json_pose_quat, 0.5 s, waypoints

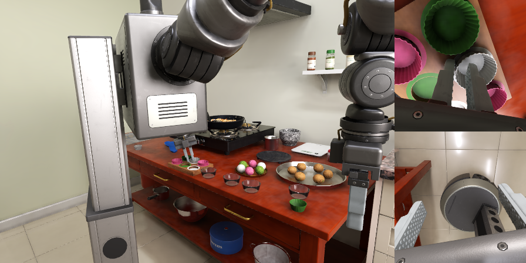R 281 -462 224, 1 1 -100, -82 -57 -1, 92. L 287 432 39, 21 -7 -97, 93 -29 22, 16. Base. Camera -104 -727 451, 34 91 -21, 93 -36 -4
{"right": {"position": [0.281, -0.462, 0.224], "rotation": [0.004, -0.885, 0.465, -0.002], "gripper": 0.092}, "left": {"position": [0.287, 0.432, 0.039], "rotation": [0.091, 0.799, 0.591, 0.066], "gripper": 0.016}, "base": [0.000, 0.000, 0.000]}

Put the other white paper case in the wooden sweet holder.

{"left": {"position": [0.277, 0.444, 0.076], "rotation": [0.092, 0.796, 0.594, 0.071]}}
